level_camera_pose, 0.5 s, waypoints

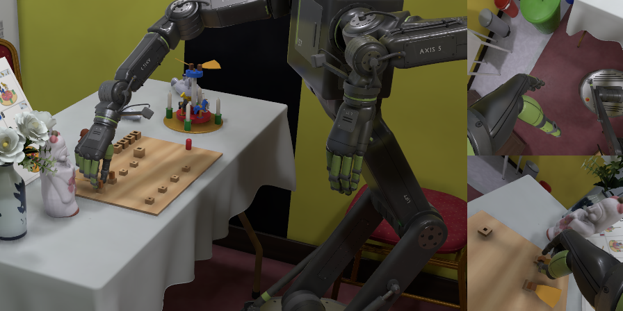R -284 858 1728, 0 100 0, -37 0 -93, 9, tips 15 30 124, 15 64 125, 6 43 74, -10 40 66, -22 39 60. L 262 607 1356, 38 82 42, 54 -57 62, 96, tips 15 12 123, 21 -106 124, 4 -106 125, -13 -107 122, -28 -104 102. Base. Camera 1635, 2 41 91, 100 -6 0
R429715682500600500463500407009t500500500i500500500m500500500r500500500l500500500 L566652589538582542554443562096t500500500i500500500m500500500r500500500l500500500 B500500500

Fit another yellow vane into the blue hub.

R429715682500600500463500407000t500507500i501491500l501500499
